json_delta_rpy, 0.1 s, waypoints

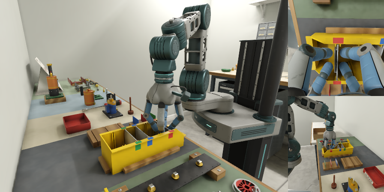R 453 209 928, -1 -1 -100, 88 -47 0, 28, tips 0 -24 157, 23 0 158, 0 23 158, -23 0 158. Base. Camera 644 684 1188, -25 -93 -28, -97 26 -1

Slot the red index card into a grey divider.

{"arm": {"position": {"x": 0.0, "y": 0.0, "z": 6.0}, "rotation": {"roll": 0.8, "pitch": -0.3, "yaw": -0.3}, "thumb": {"thumb_x": 0.0, "thumb_y": 0.5, "thumb_z": 0.0}, "index": {"index_x": -0.4, "index_y": 0.0, "index_z": 0.0}, "middle": {"middle_x": 0.0, "middle_y": 0.8, "middle_z": 0.0}, "ring": {"ring_x": 0.2, "ring_y": 0.0, "ring_z": 0.1}}, "base": {"forward": 0.4, "left": 0.0, "turn_left": 0.0}}
